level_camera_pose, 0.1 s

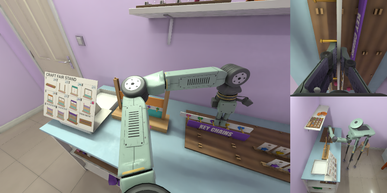R 369 383 316, 20 98 -7, 34 -1 94, 5. Base. Head 3 36. Camera 554, 0 59 81, 100 0 0
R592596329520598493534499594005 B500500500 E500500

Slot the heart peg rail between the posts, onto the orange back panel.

R578588333520598493534500594000
